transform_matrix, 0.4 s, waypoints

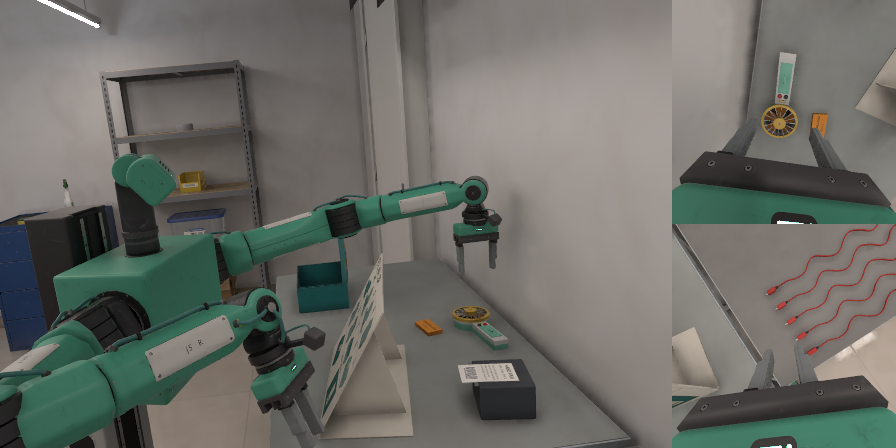R 480 -312 160, 37 -7 -93, -14 -99 2, 30. L 776 425 195, 0 -1 -100, -95 -33 1, 77. Base. Camera 702 -1040 647, -20 96 -21, 98 18 -9
right matrix: 0.918 -0.139 0.370 0.480 -0.123 -0.990 -0.066 -0.312 0.376 0.015 -0.926 0.160; gripper: 0.030
left matrix: 0.327 -0.945 -0.004 0.776 -0.945 -0.327 -0.005 0.425 0.004 0.005 -1.000 0.195; gripper: 0.077
base: 0.000 0.000 0.000

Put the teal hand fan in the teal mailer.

right matrix: 0.918 -0.139 0.371 0.480 -0.124 -0.990 -0.066 -0.312 0.376 0.015 -0.926 0.161
left matrix: 0.369 -0.929 -0.004 0.778 -0.929 -0.369 -0.007 0.426 0.005 0.006 -1.000 0.035
